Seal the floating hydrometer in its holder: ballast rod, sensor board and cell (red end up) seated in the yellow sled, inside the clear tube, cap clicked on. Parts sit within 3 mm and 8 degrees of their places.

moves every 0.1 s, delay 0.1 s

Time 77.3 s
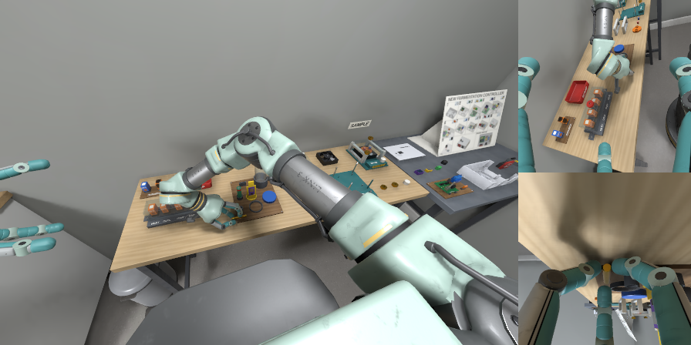C545 R477641335557581513520470593022t500488649i516509647m477513647e503554327 L408565292570542558566491426142t500582647i571459647m429459647e363586205

hold
R502499500t500489498i497500501
Rt500489497i495501501
Rt500489496i494501501
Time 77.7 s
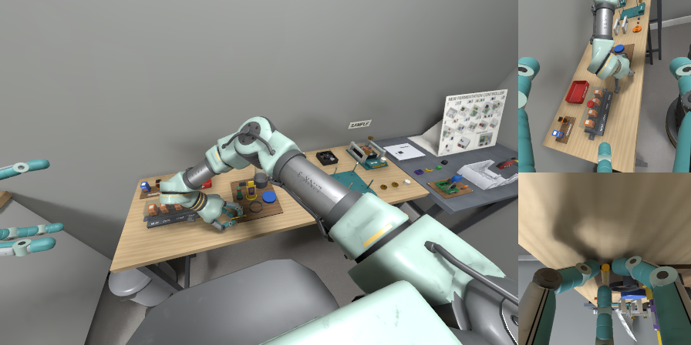C545 R477641335557581514520470593025t500483646i516509647m477513647e503554327 L408565292570542558567491426142t500582647i571459647m429459647e363586205

Rt500492498i498500500
Rt500499501i501499500
Rt500508504i503499500
Rt500509504
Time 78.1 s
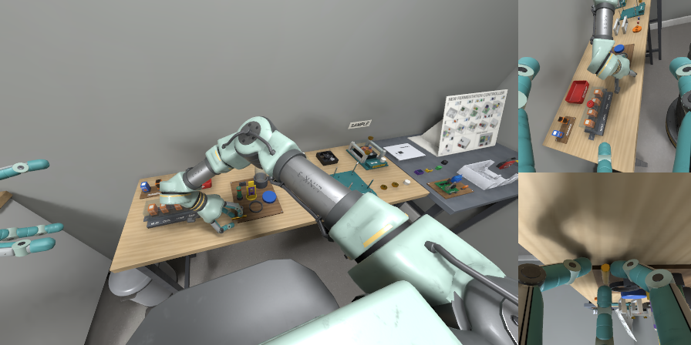C545 R477641334557581514520470593027t500478645i513509647m477513647e503554327 L408565292570542558567491426142t500582647i571459647m429459647e363586204

Rt500502503i497497500
Rt500512500
Rt500514499i496498499
Rt500515498
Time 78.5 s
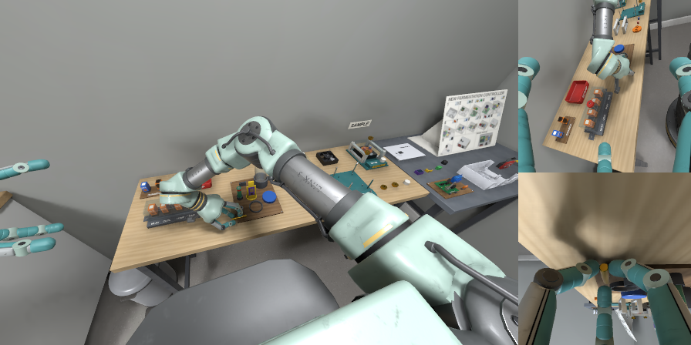C545 R477641335557581514520470593018t500489648i512508648m477513647e503554327 L408565292570542558566491426142t500582647i571459647m429459647e363586205

Rt500512496i497496498
Rt500507495i494491496
Rt500498496i491486494
Rt500490498i488482491
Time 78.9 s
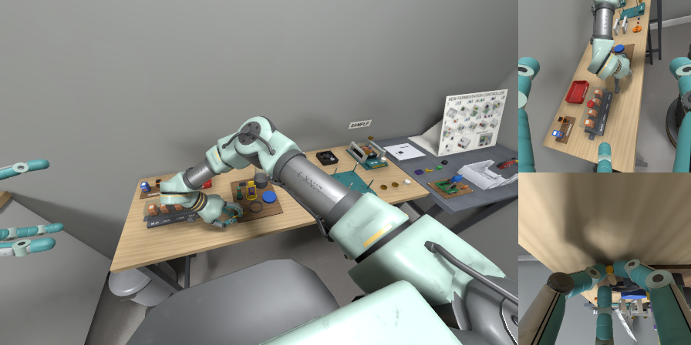C545 R477641334557581514520470593017t500493646i513509648m477513647e503554327 L408565292570542558567491426142t500582647i571459647m429459647e363586204

Rt500490497i487481490
Rt500492497i486484489
hold
Rt500504500i504509504
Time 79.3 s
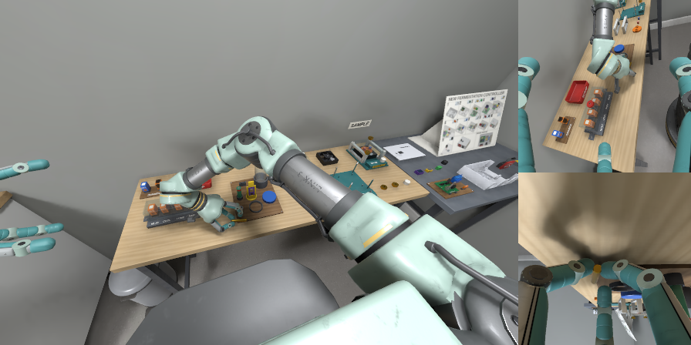C545 R477641335557581514520470593020t500478645i505498643m477513647e503554327 L408565292570542558566491426142t500582647i571459647m429459647e363586204

R501499499t500503499i512519508
Ri513521508
Rt500501499i509511503
Ri500496499
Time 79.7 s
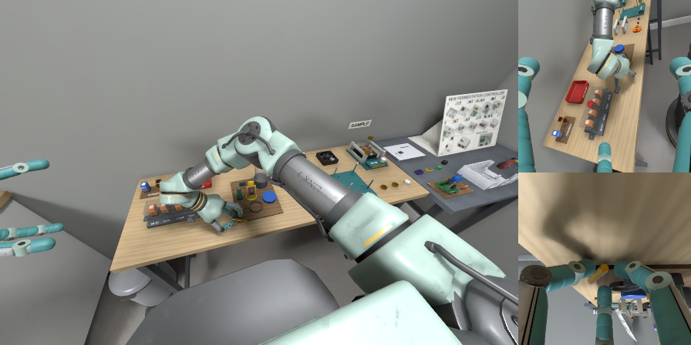C545 R477641334557581514520470593030t500480644i515517650m477513647e503554327 L408565292570542558566491426142t500582647i571459647m429459647e363586205

Ri495488497
Ri491481493
R501496499t500490503i512504498m497502500
R500492499e500499500
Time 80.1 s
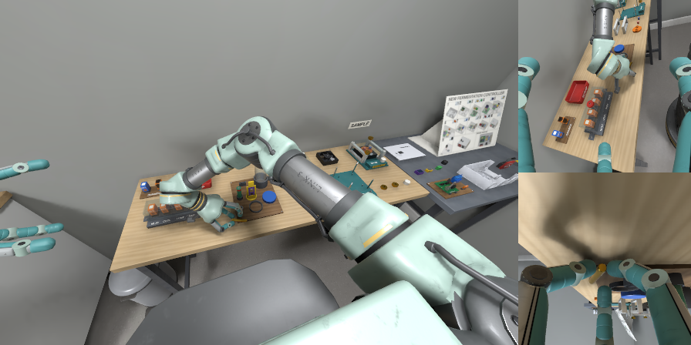C545 R477641334557581514520470593022t500480644i510503646m477513647e503554327 L408565292570542558566491426142t500582647i571459647m429459647e363586204

R499488499499500501500t500492502i515512501m498501500
R499485499499499502500i507505501
R500485499497499506500i502502500
R503487499495497511500
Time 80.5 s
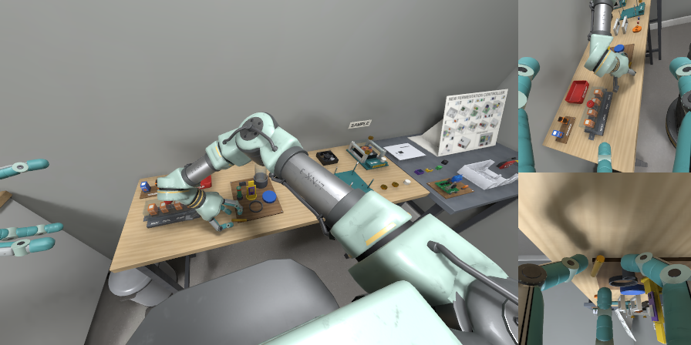C545 R477636334555582513520472594043t500471647i526515647m474515647e505551328 L408565292570542558566491426142t500582647i571459647m429459647e363586205

R506490500492496516500
R509493502491495520500
R510496502490495522500
R511499502490495523500
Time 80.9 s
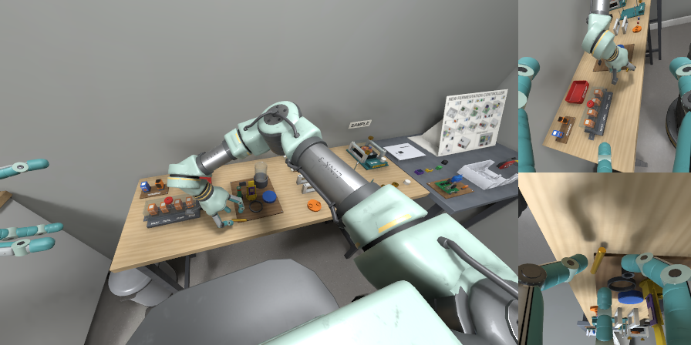C545 R478634335536593507519485597043t500470647i525515646m474515647e520549335 L408565292570542558566491426142t500582647i571459647m429459647e363586205

R510502501490495521500
R509503501492495519500
R506503500494496514500
R504501500
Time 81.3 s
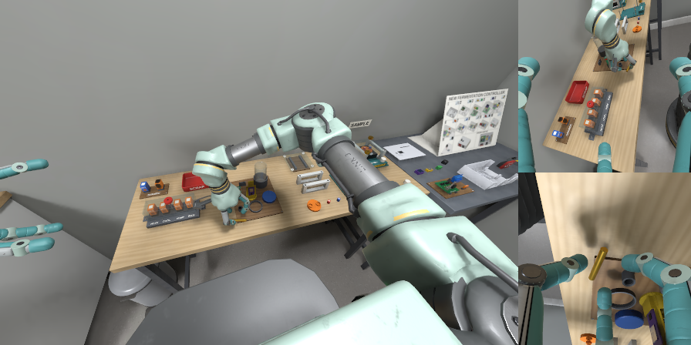C545 R480636335516599500516498599043t500470647i525515646m474515647e534552339 L408565292570542558567491426142t500582647i571459647m429459647e363586204

hold
hold
hold
hold
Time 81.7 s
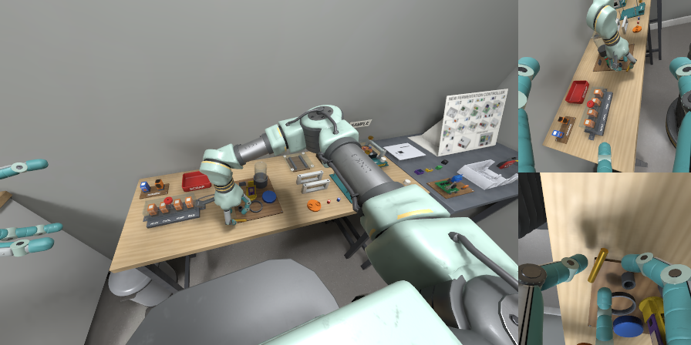C545 R480636335512599498515500599043t500470647i525515646m474515647e539553340 L407565292570542558567491426142t500582647i571459647m429459647e363586204

hold
Rt500492502i507504502m493504502
Rt500477504i521512504m479512504
Rt500461502i536520502m464521502
Rt500457498i537521498m463521498
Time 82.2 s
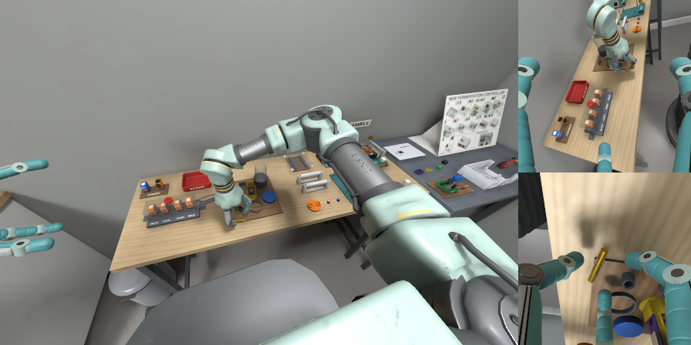C545 R480636335512599498515500599061t500461649i533519649m467519649e539553340 L408565292570542558566491426142t500582647i571459647m429459647e363586204

Rt500472496i526515496m474515495
Rt500486496
hold
hold
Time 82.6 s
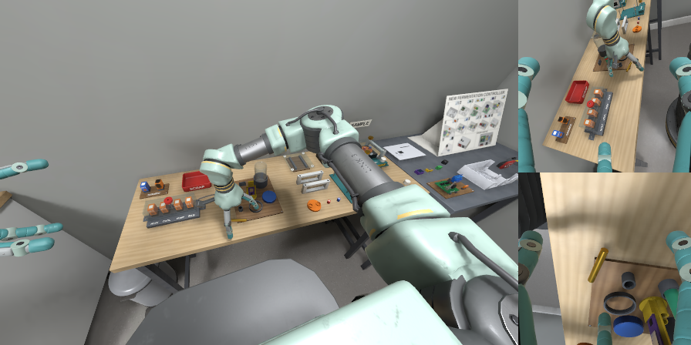C545 R480636335512599498515500599142t500419647i570540647m431540647e539553340 L408565292570542558567491426142t500582647i571459647m429459647e363586204

hold
Rt500506500i497498499m504498500
Rt500514500i490494499m511494500
R501500499
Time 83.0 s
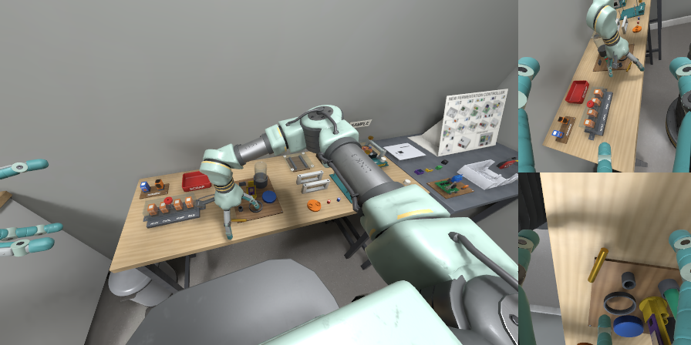C545 R480636335512599498515500599142t500419646i570540647m430540647e539553340 L408565292570542558567491426142t500582647i571459647m429459647e363586204

R501500499500499500500t500509500i490494500m510494500
R501501499500498500500t500506500i490494500m510494500
R501501499500497500500t500505500i489494500m510494500
R501502499500497500500t500505500i490494500m510494500
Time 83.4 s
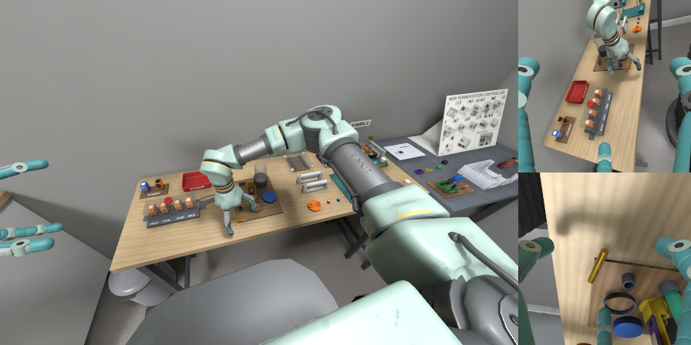C545 R480636335512599498513500599111t500435647i555531647m446531647e539553340 L408565292570542558567491426142t500582647i571459647m429459647e363586204

R501502499500497501500t500506500i489494500m510494500
R501502498500497501500t500507500i489494500m510494500
R501502498500497500500t500508500i490494498m510494498
R501502499501497500500t500509500i490494493m510494493
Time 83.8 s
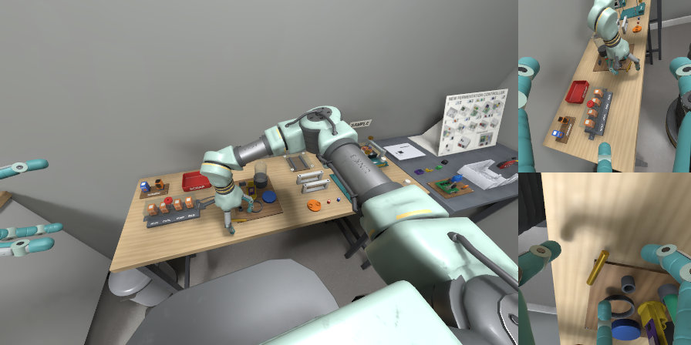C545 R480637335512599498510501600087t500443647i542524646m458524647e539554340 L408565292570542558567491426142t500582647i571459647m429459647e363586204

R500502499501497500500t500509500i490494490m510494490
R500502499500497500500t500509500i489494489m511494489
R501502498500497500500t500512494i490494492m510494492
R501502499500497500500t500512490i491495496m509495496
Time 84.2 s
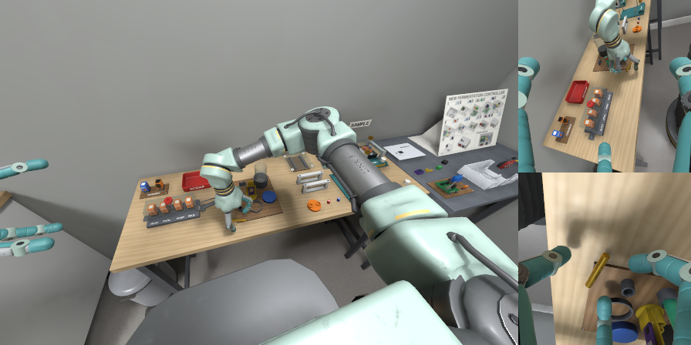C545 R480639335512599499506500600058t500454646i528516635m472516635e538554340 L408565292570542558566491426142t500582647i571459647m429459647e363586204

R501501499500497500500t500512488i492495499m508496499
R501501499500497500500t500511491i495497499m505497499
R501501498500497500500t500509496i495497500m505497500
R501502498t500507499i496498500m504498500
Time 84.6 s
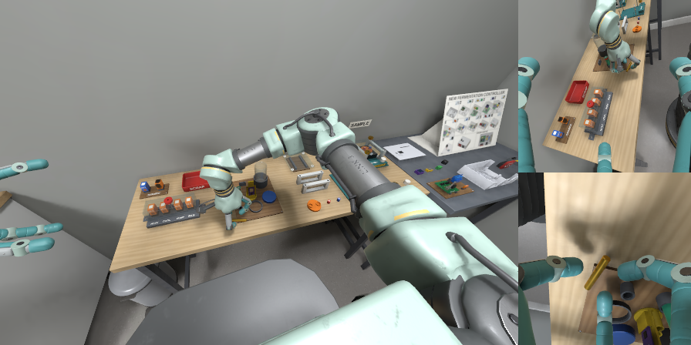C545 R479639334512599500503500600034t500470633i519511633m480511633e538555340 L408565292570542558567491426142t500582647i571459647m429459647e363586204

Rt500505500m503498500
R501500499500499500500t500504500
Rt500503499
Rt500505498i495497497m505497497
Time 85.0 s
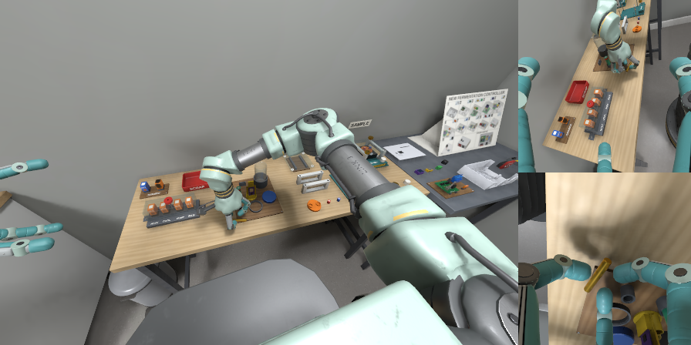C545 R479640334512599500501500600024t500477633i516509633m484509633e537555340 L408565292570542558567491426142t500582647i571459647m429459647e363586204

Rt500503500i500499500m501500500
Rt500503498i496497497m505498497
Rt500501501i502501501m498501501
hold
hold
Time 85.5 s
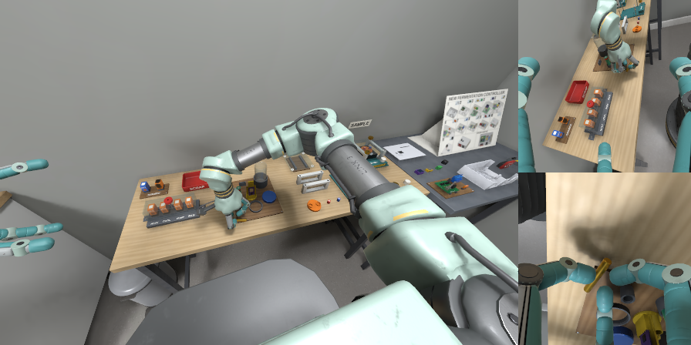C545 R479640334512599500501500600017t500481631i513507631m487508631e537555340 L408565292570542558567491426142t500582647i571459647m429459647e363586204

R502500500t500499500i503502501m497502501
R503500500501499501500
R503502500t500499500
R502502499
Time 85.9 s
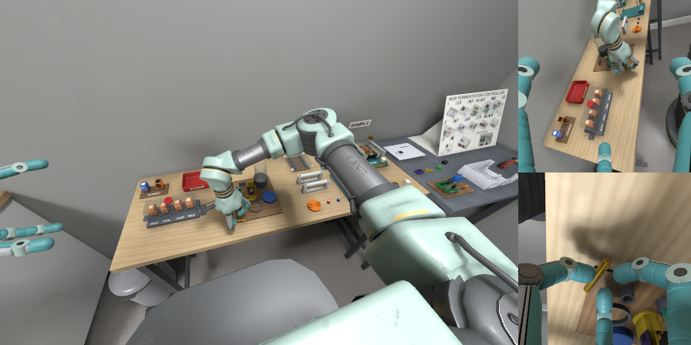C545 R480640334512599500500500600023t500480632i517510633m483510633e538555340 L408565292570542558566491426142t500582647i571459647m429459647e363586204

R501504499500500500500
R501505499
R501506499
R501505499
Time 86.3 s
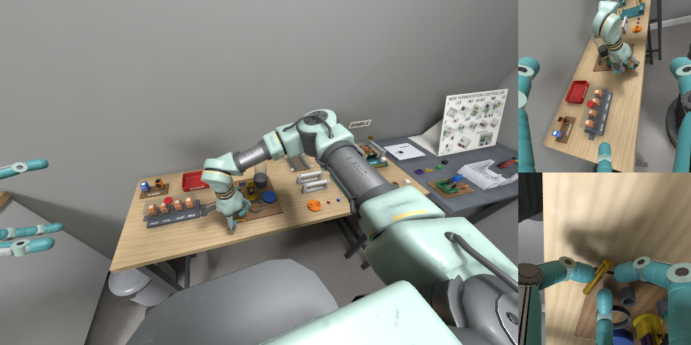C545 R480642334512599500500500600024t500480633i518510633m483510633e538556340 L408565292570542558566491426142t500582647i571459647m429459647e363586204

R501505499
R501504500
hold
R501501500
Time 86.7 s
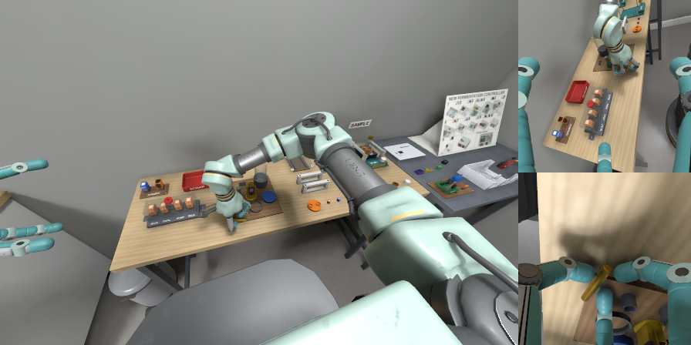C545 R480644334512599500500500600024t500480633i518510633m483510633e537557339 L408565292570542558567491426142t500582647i571459647m429459647e363586204

hold
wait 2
Rt500506500i495498500m504497500
hold
Rt500505500i495497500m504497500
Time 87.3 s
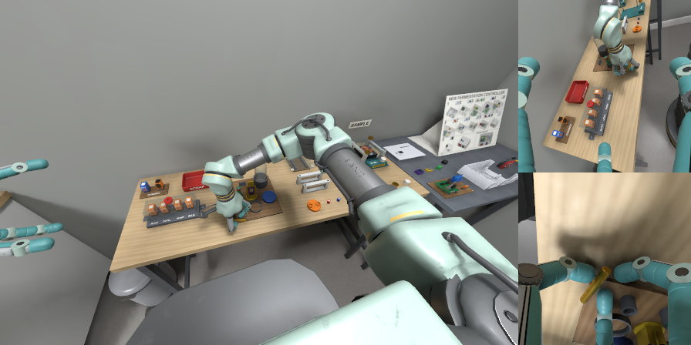C545 R480644335512599500500500600019t500483633i515509633m484509632e537558340 L408565292570542558566491426142t500582647i571459647m429459647e363586204

Rt500499500i500499500m504498500
Rt500500499i499499499m501500500
Rt500503497i496497497m503498498
Rt500505497i494497496m503498497
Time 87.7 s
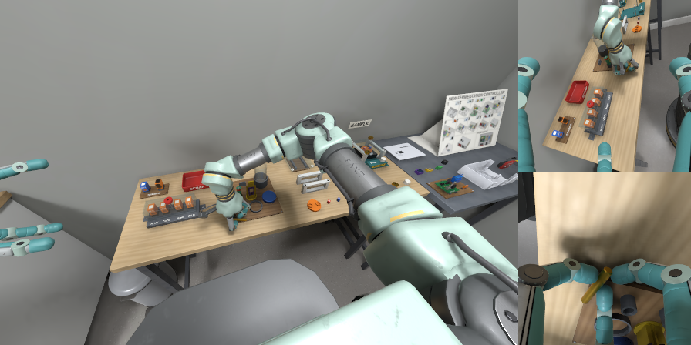C545 R480644334512599500500500600015t500484633i513508633m487507632e537558340 L408565292570542558567491426142t500582647i571459647m429459647e363586204

Ri496497497
Rt500504498m502497498
Rt500504498i499497499
hold
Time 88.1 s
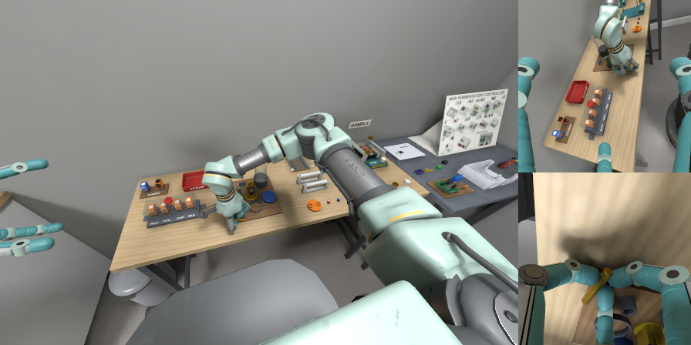C545 R480645334512599500500500600010t500485632i510507631m489507630e537558339 L408565292570542558567491426142t500582647i571459647m429459647e363586204

Rm501497500
hold
hold
R502497499
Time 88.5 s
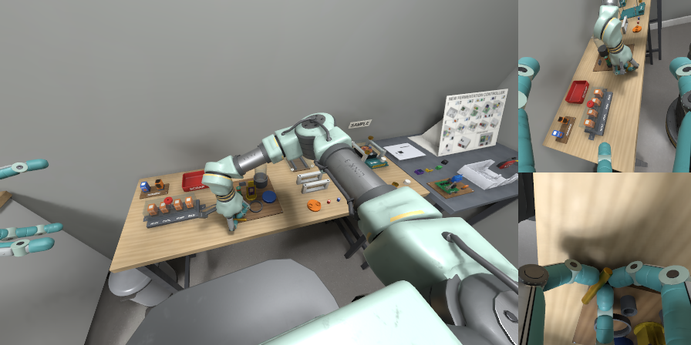C545 R480645334512599500500500600010t500485632i510507631m490507631e537558339 L408565292570542558566491426142t500582647i571459647m429459647e363586204

R502495499
R501493499
R501491500e500501500
R500490501t500505497i500496499m500496498e500499500
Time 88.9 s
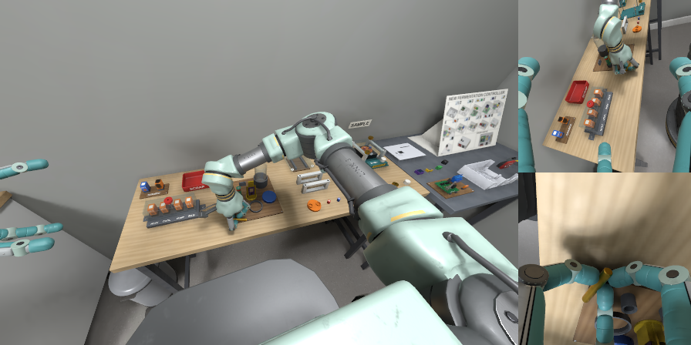C545 R480644334512599500500500600010t500485632i510507631m490507631e538557340 L408565292570542558566491426142t500582647i571459647m429459647e363586204

R501488503
R500488504
R500487504
R500488503
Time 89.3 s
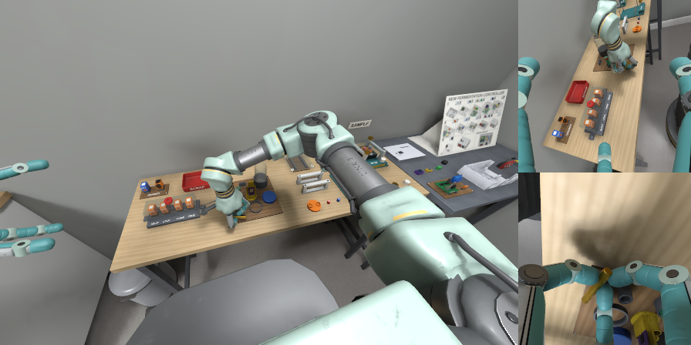C545 R479640336512599500500500600010t500485632i510507631m489506631e538556340 L408565292570542558567491426142t500582647i571459647m429459647e363586204

R500490503
R500493502
hold
hold
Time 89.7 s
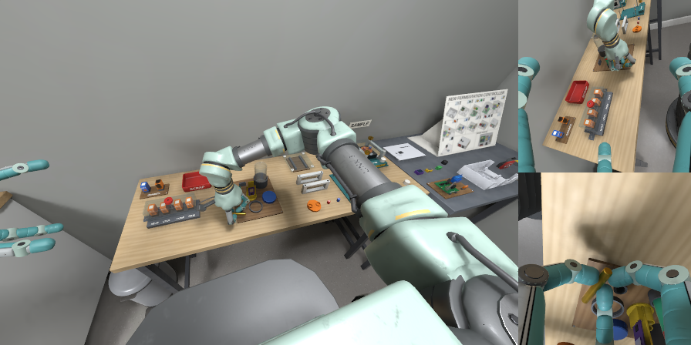C545 R479638337512599500500500600010t500485632i510507631m489506631e538554340 L408565292570542558566491426142t500582647i571459647m429459647e363586204

hold
R502498500500500502500
R502497500500500503500
R502496501501501507500
R502494501502501510500
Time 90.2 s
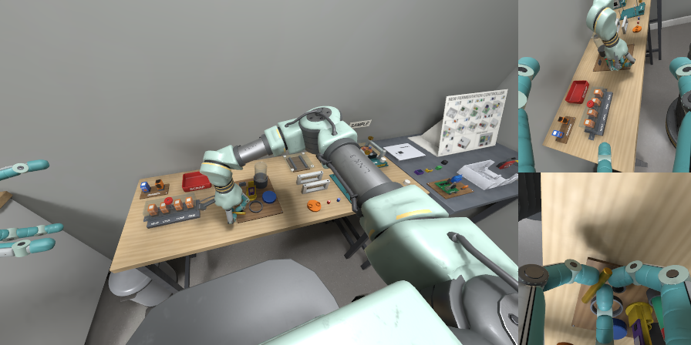C545 R479637337510600500500500600010t500485632i510507631m489506631e540554340 L408565292570542558566491426142t500582647i571459647m429459647e363586204

R503493502502501514500
R503491503503501518500
R503491503503501520500
R503491503503501521500
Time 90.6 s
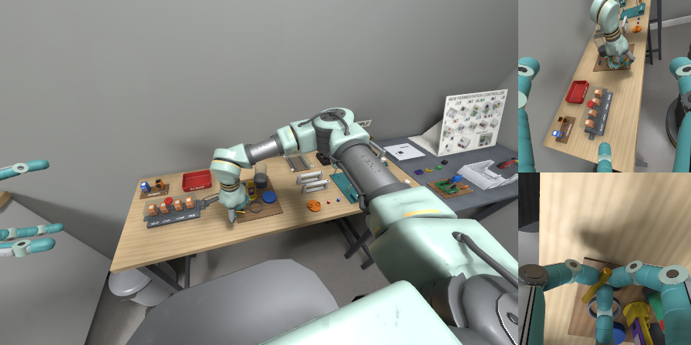C545 R479635338493600503502497600010t500485632i510507631m489506631e553556341 L408565292570542558566491426142t500582647i571459647m429459647e363586204

R503491503503501521500
R503491504504501522500
R503492503504502522500
R504493503503502522500
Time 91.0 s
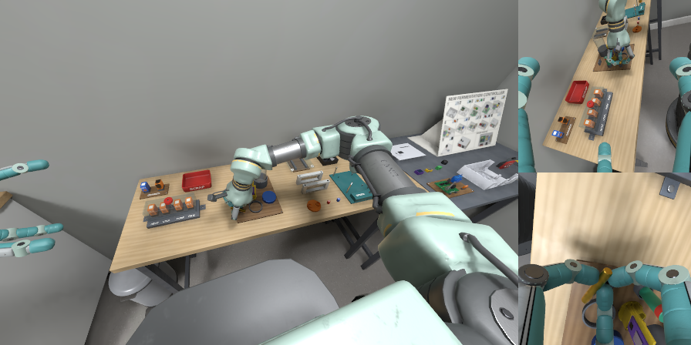C545 R479633339472596507504494600010t500485632i510507631m489506631e564560339 L407565292570542558566491426142t500582647i571459647m429459647e363586204

R503494503503501521500
R503495504503501521500
R503496504504501521500
R503496503504501522500
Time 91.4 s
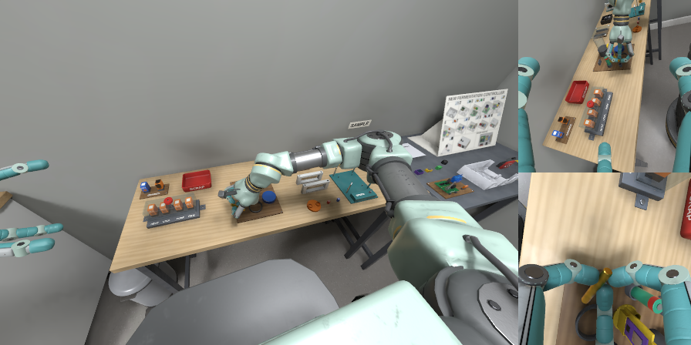C545 R478630341447584512508491599010t500485632i510507631m489506631e581570334 L407565292570542558566491426142t500582647i571459647m429459647e363586204

R503497503504501522500i501497500m499497499
R503498503503501522500
R503499504503502521500
R503499504503502521500
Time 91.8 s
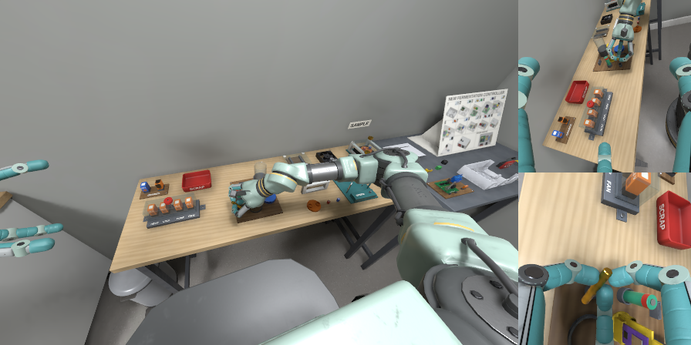C545 R478629343428568516511489599011t500485632i511507632m489507631e591580327 L407565292570542558566491426142t500582647i571459647m429459647e363586204

R503500504504502521500
R503500503504501521500
R503501502503501518500
R503500502502501515500
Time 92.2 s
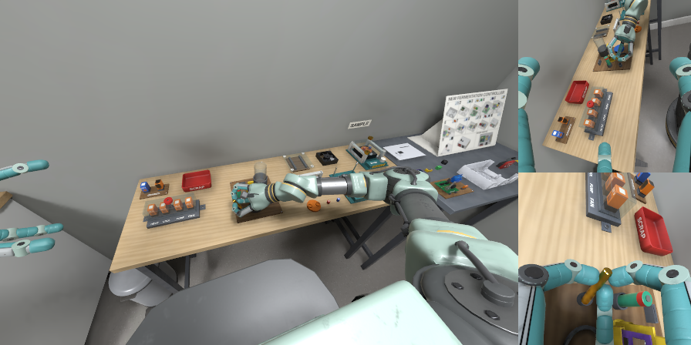C545 R479629344416550519516489598011t500485632i511507632m489507631e597587321 L407565292570542558566491426142t500582647i571459647m429459647e363586204

R502500501502501511500
R501499501501500508500
R501499500
R501499499501500502500
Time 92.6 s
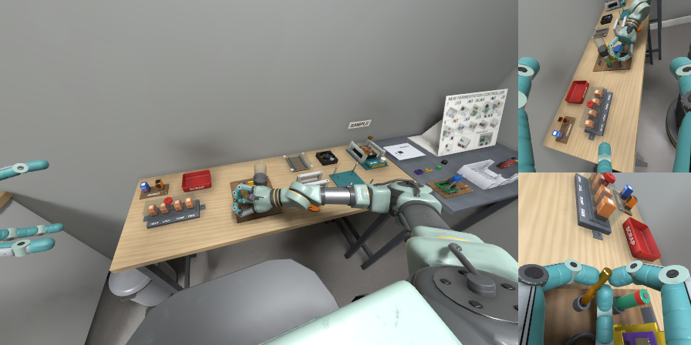C545 R479629345410537521518489598011t500485632i511507632m489507631e599593316 L407565292570542558566491426142t500582647i571459647m429459647e363586204

hold
hold
hold
hold
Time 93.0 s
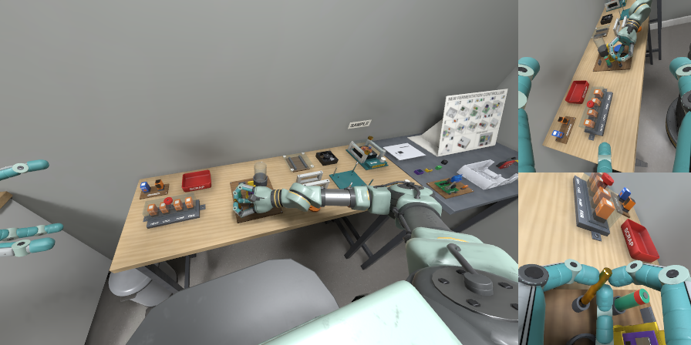C545 R479629345409535521518488598011t500485632i511507632m489507631e600594315 L407565292570542558567491426142t500582647i571459647m429459647e363586204

hold
R500499499
hold
hold
R500498499
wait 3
R501500500
R502501501499500501500
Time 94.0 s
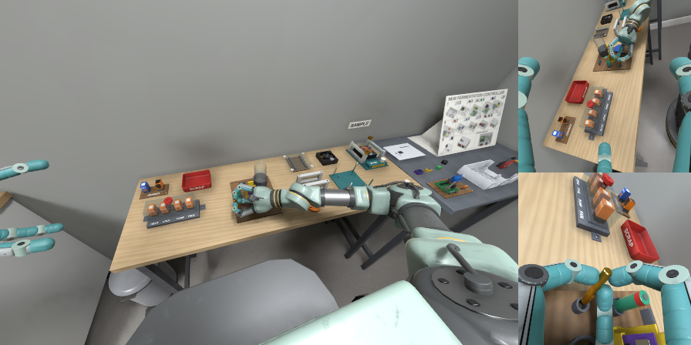C545 R478629345409535521518488598011t500485632i511507632m489507631e599594316 L407565292570542558567491426142t500582647i571459647m429459647e363586204

R502502501
R502502500
R502503500500500501500
R501503499
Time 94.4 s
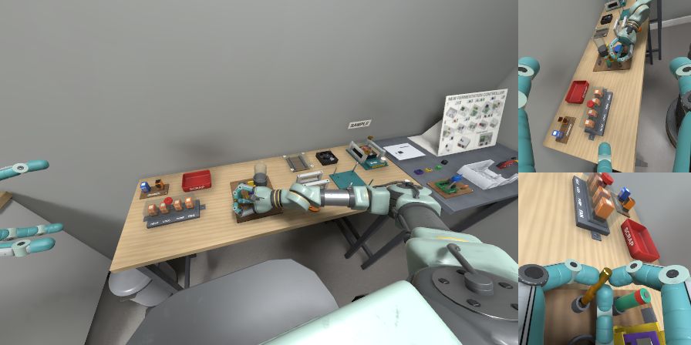C545 R479630346409535521518489598011t500485632i511507632m489507631e599594316 L407565292570542558567491426142t500582647i571459647m429459647e363586204

R501503499500500501500
R501503499500500501500
R502503499
R502503499500500501500
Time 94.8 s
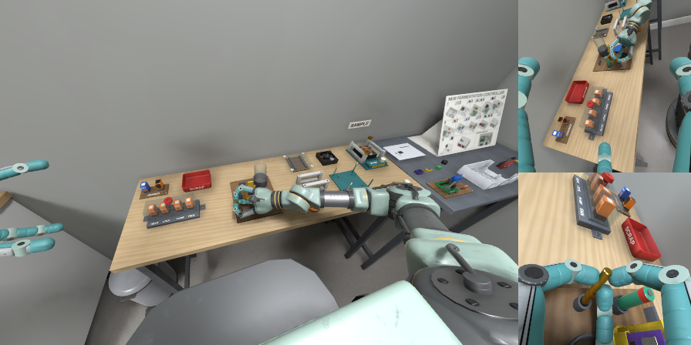C545 R479632346408534521518490598011t500485632i511507632m489507631e599595315 L407565292570542558567491426142t500582647i571459647m429459647e363586204

R502502499
R502502499500500501500t500505496i500496499m499497500
hold
hold
